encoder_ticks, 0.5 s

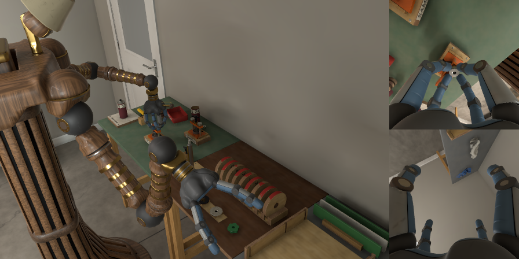R joints 51 31 15 132 -4 -107 -17, 369 -833 431, 37 -73 -57, 39 -44 81, 195, tips 0 -110 179, 109 0 179, 0 109 179, -109 0 179. L joints 66 74 -102 121 69 -88 146, 555 290 135, 0 0 -100, -2 -100 0, 25, tips 0 22 179, 23 0 178, 0 -23 179, -23 0 180. Torso joints 424. Base. Camera 14 -1404 1131, 36 78 -51, 89 -46 -7
2631,2398,2222,3552,2005,835,1858,195,0,-110,179,109,0,179,0,109,179,-109,0,179,2796,2888,883,3419,2839,1049,3707,25,0,22,179,23,0,178,0,-23,179,-23,0,180,424,0,0,2048

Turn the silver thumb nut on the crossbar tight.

2631,2396,2222,3552,2006,836,1858,195,0,-110,179,109,0,179,0,109,179,-109,0,179,2787,2924,859,3418,2857,1088,3413,8,0,18,176,16,0,175,0,-14,175,-15,0,175,425,0,0,2048
